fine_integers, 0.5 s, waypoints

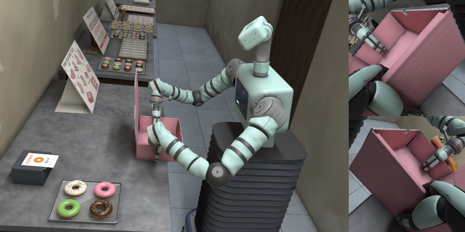R 465 -150 824, 5 1 -100, 3 100 1, 21, tips 13 37 103, 18 70 106, 3 71 105. L 470 100 815, 1 3 -100, 5 100 3, 32, tips 13 -16 105, 17 -57 104, 3 -64 104. Base. Camera 613 1311 1676, -14 -87 -47, -99 9 13
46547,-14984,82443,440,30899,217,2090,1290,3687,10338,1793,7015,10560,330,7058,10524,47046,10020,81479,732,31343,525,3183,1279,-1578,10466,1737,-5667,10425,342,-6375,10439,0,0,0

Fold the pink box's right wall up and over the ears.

46575,-14832,82478,428,30905,156,472,1585,6068,9001,1754,5203,10322,328,6239,10409,47074,10243,80924,718,31374,734,3569,1256,-1597,10462,1833,-6564,10546,344,-6191,10604,-5,-6,-1
